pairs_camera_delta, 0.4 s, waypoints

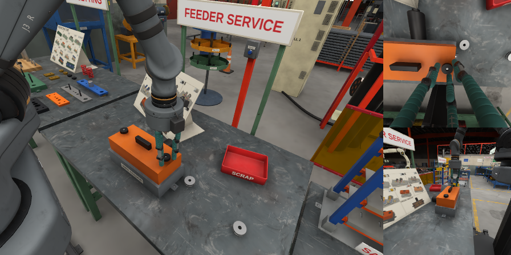R -83 93 586, -7 80 60, 99 -3 16, 38. Base. Camera 1385, 7 -80 -60

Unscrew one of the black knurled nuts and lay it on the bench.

position x=+0 y=+0 z=+0 rotation rx=-1.5 ry=+17.6 rz=+13.2 grip=-19 | base forward=+0 left=+0 turn_left=+0.0
